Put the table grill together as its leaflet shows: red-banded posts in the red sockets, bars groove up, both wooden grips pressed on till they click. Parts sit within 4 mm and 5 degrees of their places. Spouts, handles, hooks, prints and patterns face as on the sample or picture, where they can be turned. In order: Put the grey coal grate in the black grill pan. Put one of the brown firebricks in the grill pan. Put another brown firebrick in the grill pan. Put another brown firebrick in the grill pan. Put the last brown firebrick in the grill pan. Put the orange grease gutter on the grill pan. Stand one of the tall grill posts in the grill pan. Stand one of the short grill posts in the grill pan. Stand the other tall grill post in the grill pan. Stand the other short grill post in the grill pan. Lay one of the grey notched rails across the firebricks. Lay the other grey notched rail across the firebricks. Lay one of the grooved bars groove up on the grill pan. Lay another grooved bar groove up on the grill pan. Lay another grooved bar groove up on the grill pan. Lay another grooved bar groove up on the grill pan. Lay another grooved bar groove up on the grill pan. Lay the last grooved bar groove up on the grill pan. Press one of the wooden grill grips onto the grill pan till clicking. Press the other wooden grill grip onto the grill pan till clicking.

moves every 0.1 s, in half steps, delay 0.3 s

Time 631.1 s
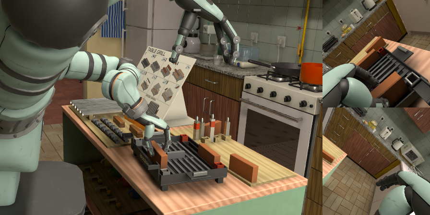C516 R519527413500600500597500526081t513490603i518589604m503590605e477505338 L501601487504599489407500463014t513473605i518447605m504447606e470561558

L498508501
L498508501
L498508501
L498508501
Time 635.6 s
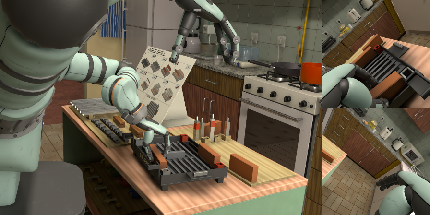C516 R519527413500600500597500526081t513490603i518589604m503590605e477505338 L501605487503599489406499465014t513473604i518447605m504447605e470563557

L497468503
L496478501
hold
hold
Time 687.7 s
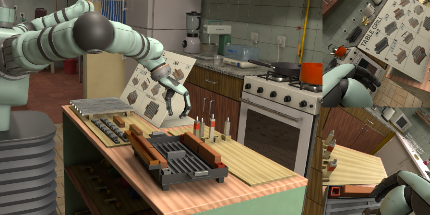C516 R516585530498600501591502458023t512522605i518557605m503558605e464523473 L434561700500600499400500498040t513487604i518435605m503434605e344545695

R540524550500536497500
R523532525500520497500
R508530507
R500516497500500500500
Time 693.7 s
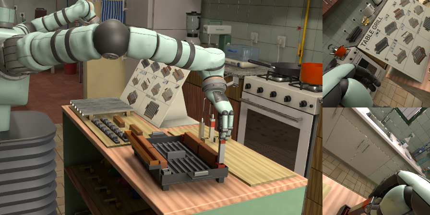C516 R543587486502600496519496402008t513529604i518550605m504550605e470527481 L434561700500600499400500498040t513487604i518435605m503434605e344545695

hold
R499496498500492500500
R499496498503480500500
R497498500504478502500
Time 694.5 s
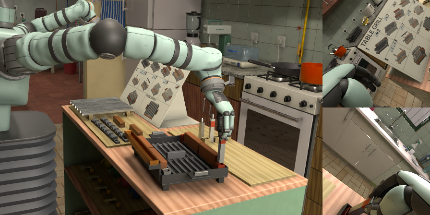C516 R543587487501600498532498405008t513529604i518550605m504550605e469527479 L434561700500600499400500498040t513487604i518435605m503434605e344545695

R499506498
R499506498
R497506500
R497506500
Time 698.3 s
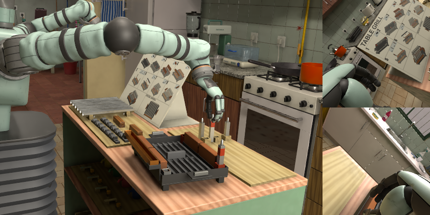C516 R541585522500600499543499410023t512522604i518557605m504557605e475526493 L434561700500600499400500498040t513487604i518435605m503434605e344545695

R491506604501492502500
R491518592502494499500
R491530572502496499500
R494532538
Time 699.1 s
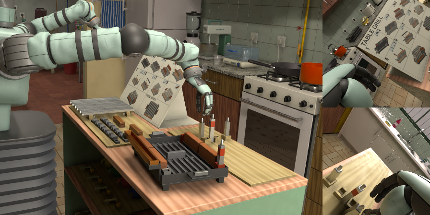C516 R538593560500600499550499413023t512522604i518557605m504557605e479532523 L434561701500600499400500498040t513487604i518435605m503434605e343545695

hold
hold
hold
hold
R498498494
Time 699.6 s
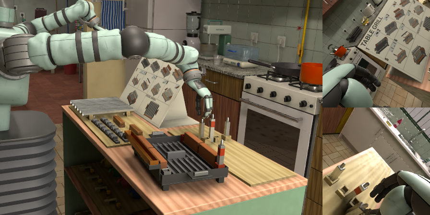C516 R538594560501600500551500414023t512522604i518557605m504557605e480533523 L434561701500600499400500498040t513487604i518435605m503434605e343545695

hold
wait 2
R499508498
R499518498500500503500
R500524497
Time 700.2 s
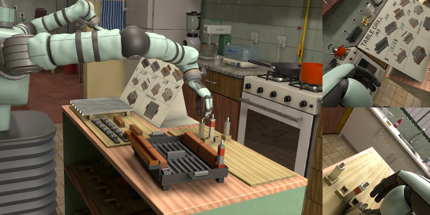C516 R538594559501600500551500414023t512522604i518557605m504557605e480533522 L434561701500600499400500498040t513487604i518435605m503434605e343545695

R500524497
R499522498
R499518498
R497508497
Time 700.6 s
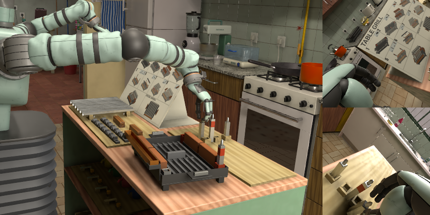C516 R538598560499600500551500414023t512522604i518557605m504557605e480536523 L434561701500600499400500498040t513487604i518435605m503434605e343545695

hold
R497498497
Rt500504500i500497500m500497500
Rt500506500i500495500m500495500
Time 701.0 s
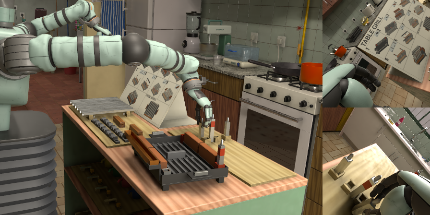C516 R538603560499600500551500414023t512522604i518557605m504557605e480538524 L434561701500600499400500498040t513487604i518435605m503434605e343545695

hold
Rt500505500i500495500m500495500
Rt500505500i500495500m500495500
Ri500495500m500495500
Rt500501500i500499500m500499500
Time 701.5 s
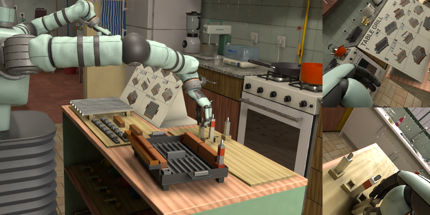C516 R538603560500600500551500414014t513526605i518553605m504553605e480538524 L434561701500600499400500498040t513487604i518435605m503434605e343545695

Rt501505498i499497499m500499499
Rt501510496i499494497m500499498
Rt502513495i499492497m500497498
Rt501512496
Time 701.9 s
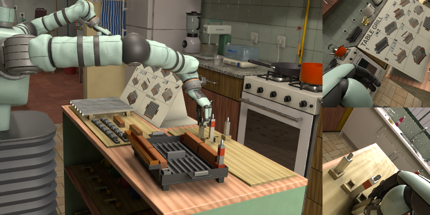C516 R538603560500600500551500414010t512527605i518550606m504549606e480538524 L434561701500600499400500498040t513487604i518435605m503434605e343545695

Rm500497499
Rt502510497i499491497
hold
R497494497
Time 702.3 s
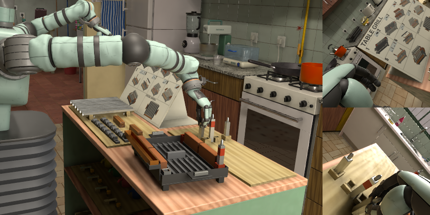C516 R538603560499600500551500414007t512530604i518550605m504549604e480539524 L434561701500600499400500498040t513487604i518435605m503434605e343545695

R499480498
R499464496
R497448493
R494440487
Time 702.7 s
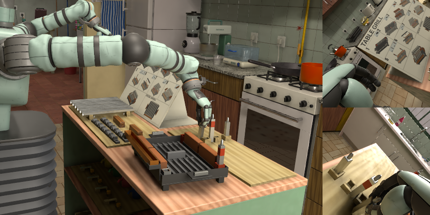C516 R538602560500600500551500414007t512530604i517550606m503548604e480538524 L434561701500600499400500498040t513487604i518435605m503434605e343545695

R489440470500504500500e497472471
R482448453500506500500e496472454
R475464428500508500500
R467476408499510498500
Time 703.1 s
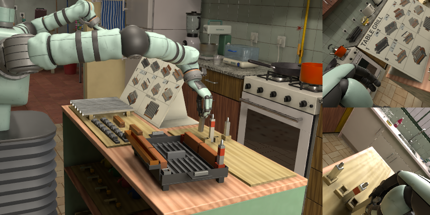C516 R538593558500600500551500414007t512530604i517550606m503548604e480532521 L434561701500600499400500498040t513487604i518435605m503434605e343545695

R464486398497510500500
R463490396498512501500
R463490396498512501500
R464490398498512501500
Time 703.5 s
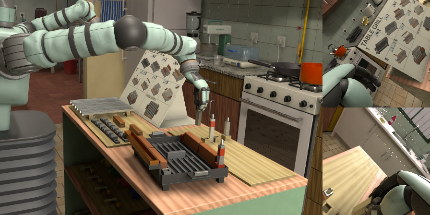C516 R533585544501600500546499411007t512530604i517550605m503548604e478525506 L434561701500600499400500498040t513487604i518435605m503434605e343545695

R464490398497512500500m500499500
R464490398497512500500
R463490399498512501500
R463490399498512501500
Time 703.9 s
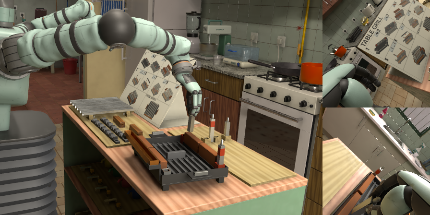C516 R525583522501600499538498408006t512530604i517550606m503548604e471521487 L434561700500600499400500498040t513487604i518435605m503434605e343545695

R463488399497512500500
R464490398497510500500
R465494402497510500500
R466500407497512500500
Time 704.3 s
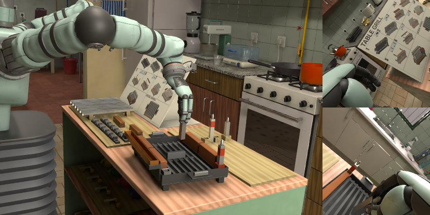C516 R517581500501600498530497405007t512530604i517550606m503548605e460520470 L434561700500600499400500498040t513487604i518435605m503434605e344545695

R472520427
R482540453500506500500
R491542476
R497532493t503509497i500490496
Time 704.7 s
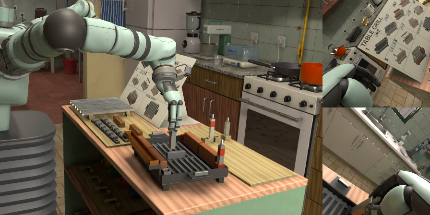C516 R510581479502600496522496403007t512530604i517550606m503548605e447522457 L434561700500600499400500498040t513487604i518435605m503434605e344545695

R497514500
hold
hold
R497496500
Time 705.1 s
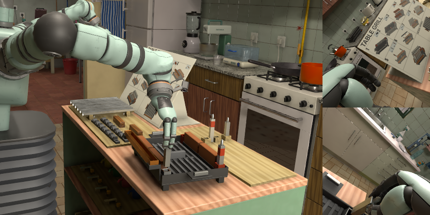C516 R508589472501600496520496402007t512530604i517550605m503548605e445524455 L434561700500600499400500498040t513487604i518435605m503434605e344545695

hold
hold
R498496501
hold
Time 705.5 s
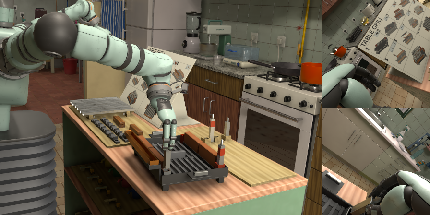C516 R507590472502600496519496402006t512530604i518550605m503548605e445524455 L434561700500600499400500498040t513487604i518435605m503434605e344545695

hold
hold
R498500501498502501500
R497502503497508503500
R497504503498510501500
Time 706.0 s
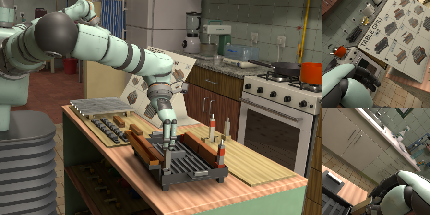C516 R507590472502600496519496402006t512530604i518550605m503548605e445524455 L434561700500600499400500498040t513487604i518435605m503434605e344545695

R497508503
R497508500
R497508500
R497508500
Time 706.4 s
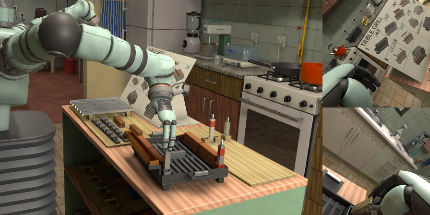C516 R507591473500600495515495401006t512530604i518550605m503548605e447524456 L434561700500600499400500498040t513487604i518435605m503434605e344545695

R499508498
R500508500
R498508501
R497508500
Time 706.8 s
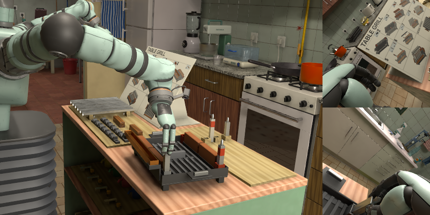C516 R507593473500600495515495401006t512530604i518550605m503548605e448524457 L434561700500600499400500498040t513487604i518435605m503434605e344545695

R496508498
R496506498
R499506498
R499508498
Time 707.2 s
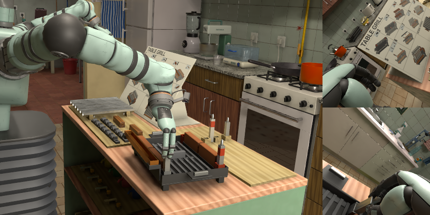C516 R507596473500600495515495401006t512530604i518550605m503548604e449525457 L434561700500600499400500498040t513487604i518435605m503434605e344545695

R497508500
R497506500
Rt504510497m500501500
hold
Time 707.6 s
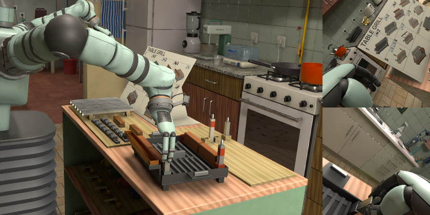C516 R507598473500600495515495401006t512530604i518550605m503548604e449525457 L434561700500600499400500498040t513487604i518435605m503434605e344545695

hold
Rt503507498i499492497
Rt501502499i500497499
Rt500499500i500501500
Rt500499500i500501500m500501500
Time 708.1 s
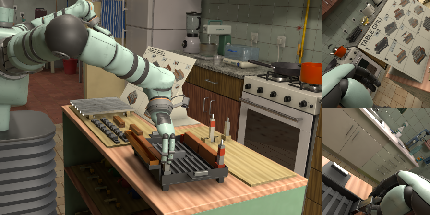C516 R507599473500600495515495401008t512529604i518551605m503549604e449525458 L434561700500600499400500498040t513487604i518435605m503434605e344545695

Rt500498500i500502500m500502500
Rt500498500i500502500m500503500
Rt500498500i500502500
Ri500501500m500503500
R498494501t501498500
R498480501m500502501
R498464501
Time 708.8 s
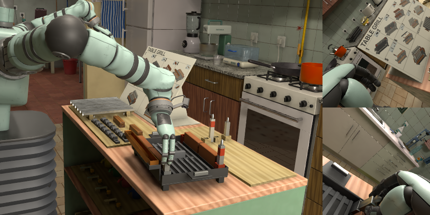C516 R507600473500600495515495401013t512527604i518553605m503551604e449525458 L434561700500600499400500498040t513487604i518435605m503434605e344545695

R504448512500492500500i499501500
R512438531502480499500t500496501i499503500m500503500
R525452560506466498500m500503500
R536474584507454497500i500503500
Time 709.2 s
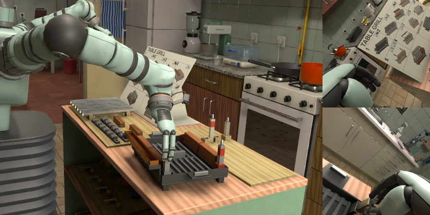C516 R507596473500600495515495401016t513525604i518554605m503554605e448525457 L434561700500600499400500498040t513487604i518435605m503434605e344545695

R542488594507446497500
R544492596509444495500
R541492596510444497500
R539494594510446497500e529494530
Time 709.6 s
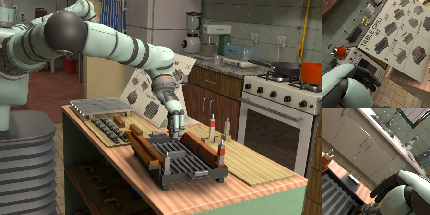C516 R513586485503600498538498407022t513522605i517556605m503557605e450523459 L434561700500600499400500498040t513487604i518435605m503434605e344545695

R541494593512446496500e529494533
R544492596512444496500
R544492596512444496500
R544494596511444494500
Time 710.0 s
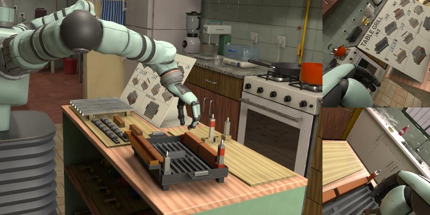C516 R523585507503600506572502431023t513522605i518557605m503557605e456522465 L434561700500600499400500498040t513487604i518435605m503434605e344545695

R542494594511444494500
R542494594510444497500
R542494594510446497500
R543496591512448496500
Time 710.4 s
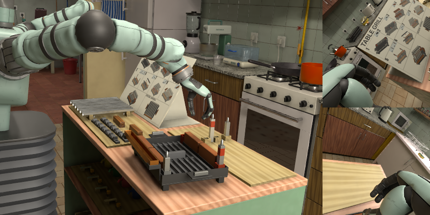C516 R533584528502599514594503467023t513522605i518557605m503557605e463523473 L434561701500600499400500498040t513487604i518435605m503434605e344545695

R537512578509454495500
R528526560509464495500
R515532534506480498500
R506530511
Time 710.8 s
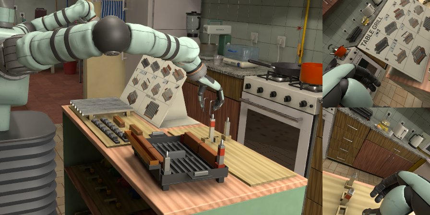C516 R542584549496598520600503507023t513522605i518557605m503557605e471526483 L434561700500600499400500498040t513487604i518435605m503434605e344545695

R500518500502498499500
hold
R497498497
hold
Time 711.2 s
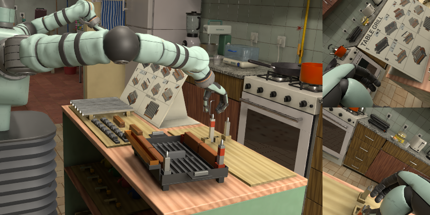C516 R546590558493597523597501524023t513522605i518557605m503557605e475532490 L434561701500600499400500498040t513487604i518435605m503434605e343545695

hold
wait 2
R497496497
hold
hold
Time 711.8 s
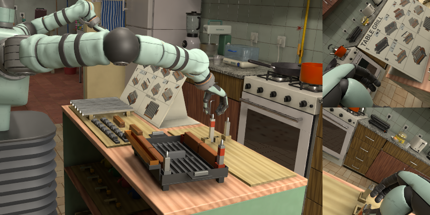C516 R546591558494597523597500525023t513522605i518557605m503557605e475533490 L434561701500600499400500498040t513487604i518435605m503434605e344545695

hold
R499508498
R499520498
R499526498
R499526498
R499522498
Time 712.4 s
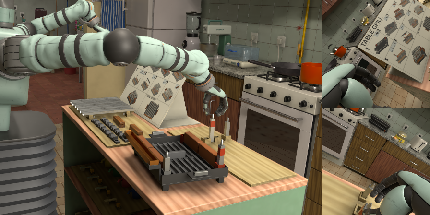C516 R546593558494597523597500525023t513522605i518557605m503557605e475533490 L434561701500600499400500498040t513487604i518435605m503434605e344545695

R499516498
R497508500
R497502500
hold
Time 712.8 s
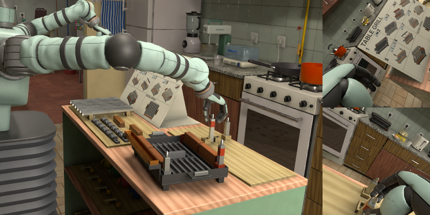C516 R546598558494597523597500525023t513522605i518557605m503557605e476536490 L434561700500600499400500498040t513487604i518435605m503434605e344545695

Rt500505500i500497500m500497500
Rt500507500i500495500m500495500
Ri500495500m500495500
Rt500506500i500495500m500494500
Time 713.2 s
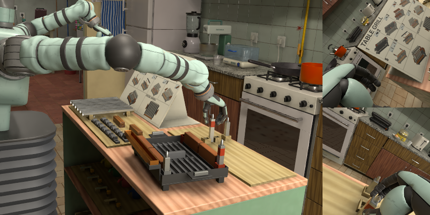C516 R546599558494597523597500525023t513522605i518557605m503557605e476537491 L434561701500600499400500498040t513487604i518435605m503434605e343545695

Rt500506500i500495500m500494500
Rt500501500i500495500m500494500
Rt500505498i500498499m500499499
Rt501510496i500496498m500499498
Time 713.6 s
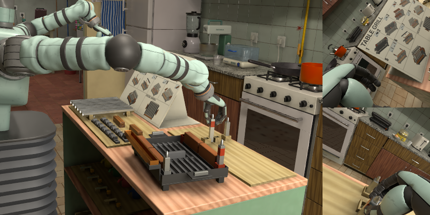C516 R546599558494597523597500525011t513528605i518552606m503551606e476537491 L434561700500600499400500498040t513487604i518435605m503434605e343545695

Rt501516494i500494497m500498497
Rt501514496
Rt501512496i499492497m501495498
hold
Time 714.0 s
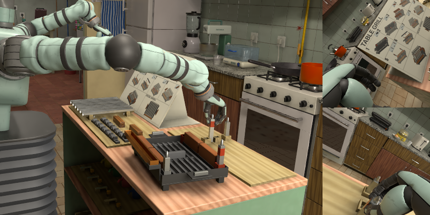C516 R546600558494597523597500525009t513529605i518551605m503551606e476537491 L434561701500600499400500498040t513487604i518435605m503434605e344545695

hold
hold
R499494498
R499482498
